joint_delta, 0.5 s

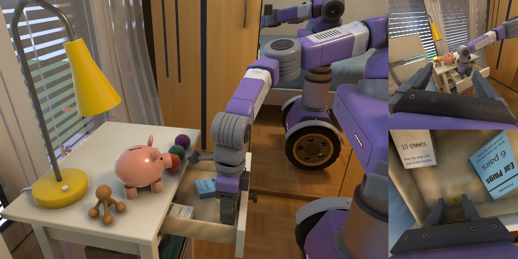R joints -8 105 57 61 86 -74 76, 435 194 21, 0 -1 -100, -2 -100 1, 41. L joints 89 26 -3 133 62 88 -19, 220 371 284, 89 -45 -7, -45 -83 -33, 94. Torso joints 135. Camera 393 712 516, 20 -86 -46, -97 -22 -2

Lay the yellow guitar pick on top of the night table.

R499513493485495514494500 L499500500499501500501500
